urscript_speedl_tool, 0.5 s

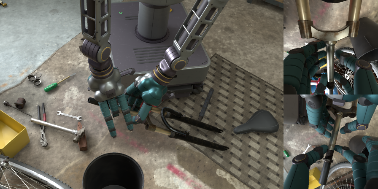R -57 1041 809, 13 99 8, 39 2 -92, 19, tips 0 -24 232, 37 124 232, 0 23 235, -37 124 232. L 23 1110 816, -48 86 -18, 17 -11 -98, 32, tips 0 32 232, 37 -29 234, 0 -29 234, -37 -27 235. Camera 1402, 5 76 65, 100 -7 0

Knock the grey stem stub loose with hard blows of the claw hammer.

speedl(in_tool([0.000, 0.000, 0.000, 0.00, 0.00, 0.00]), a=5) # right
rq_move(251) # right
set_thumb([0.000, 0.000, 0.000]) # right
set_index([0.000, 0.000, 0.000]) # right
set_middle([0.000, 0.000, 0.000]) # right
set_ring([0.000, 0.000, 0.000]) # right
speedl(in_tool([0.000, 0.000, 0.000, 0.00, 0.00, 0.00]), a=5) # left
rq_move(236) # left
set_thumb([0.000, -0.014, 0.000]) # left
set_index([0.000, 0.015, 0.000]) # left
set_middle([0.000, 0.015, 0.000]) # left
set_ring([0.000, 0.018, 0.000]) # left
